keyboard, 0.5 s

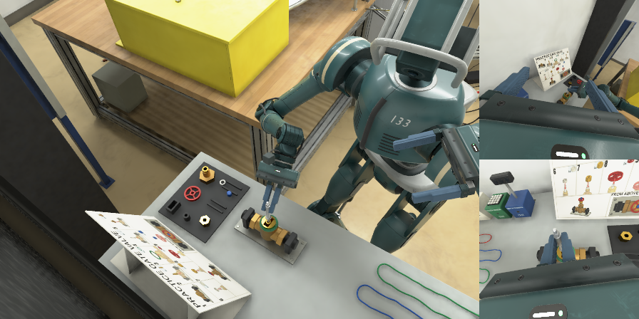R -7 907 517, -34 57 -75, -91 0 41, 11. L 257 579 395, -97 26 -2, -1 3 100, 110. Base. Camera 1077, -8 79 60, 100 10 0

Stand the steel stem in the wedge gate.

R> f9 x11
